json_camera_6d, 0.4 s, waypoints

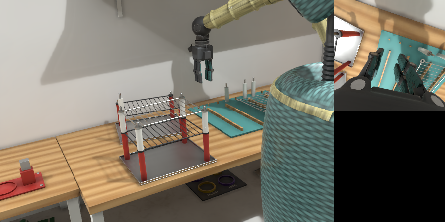R 168 -155 1702, 7 93 36, 91 -21 36, 39. Base. Camera 651, -8 -93 -36
{"arm": {"position": [0.168, -0.155, 1.702], "rotation": [-0.408, -0.299, 0.863, 0.910, -0.207, 0.359], "gripper": 0.039}, "base": [0.000, 0.000, 0.000]}

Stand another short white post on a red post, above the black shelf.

{"arm": {"position": [0.291, -0.160, 1.801], "rotation": [-0.407, -0.300, 0.862, 0.910, -0.211, 0.357], "gripper": 0.039}, "base": [0.000, 0.000, 0.000]}
